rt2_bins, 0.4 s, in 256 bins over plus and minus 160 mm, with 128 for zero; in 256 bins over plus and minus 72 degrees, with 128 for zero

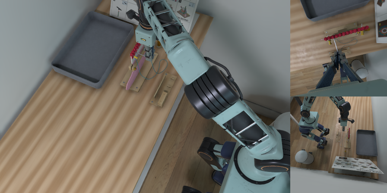R 523 -184 984, 0 0 -100, 1 -100 0, 1. Base. Camera 262 346 1825, 22 -39 -89, -90 -44 -3

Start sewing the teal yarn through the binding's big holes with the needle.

0 128 128 128 128 128 128 255 128 128 128
